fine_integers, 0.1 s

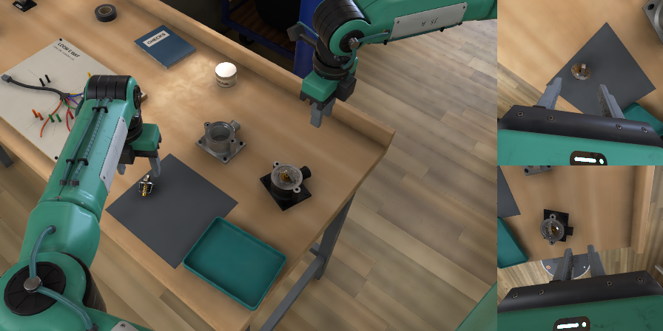R 544 -174 181, 0 1 -100, 17 -99 -1, 26. L 738 142 86, -1 0 -100, -72 -70 0, 62. Camera 212 307 823, 43 -38 -82, -66 -75 0
54430,-17434,18119,-31217,-2600,16,2552,73824,14176,8626,-28940,12199,146,6190

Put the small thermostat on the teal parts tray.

54406,-17399,18124,-31242,-2597,28,2552,74024,13905,8028,-28833,12357,88,6190
